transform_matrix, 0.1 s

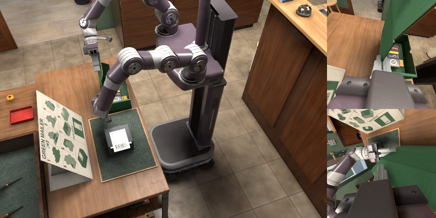R 488 11 263, 5 72 -69, -4 -69 -72, 0. L 496 67 124, -11 -84 -54, -99 11 3, 6. Base. Camera 521 1120 1270, -20 -59 -78, -95 32 0
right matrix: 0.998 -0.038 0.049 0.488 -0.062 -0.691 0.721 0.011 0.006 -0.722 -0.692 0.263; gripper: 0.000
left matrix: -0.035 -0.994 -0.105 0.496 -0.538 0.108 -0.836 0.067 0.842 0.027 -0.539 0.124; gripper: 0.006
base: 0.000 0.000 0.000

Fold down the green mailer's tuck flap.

right matrix: 0.996 -0.061 0.063 0.461 -0.088 -0.682 0.726 0.013 -0.001 -0.729 -0.684 0.259
left matrix: -0.018 -0.995 -0.103 0.498 -0.546 0.096 -0.833 0.067 0.838 0.041 -0.544 0.120; gripper: 0.004
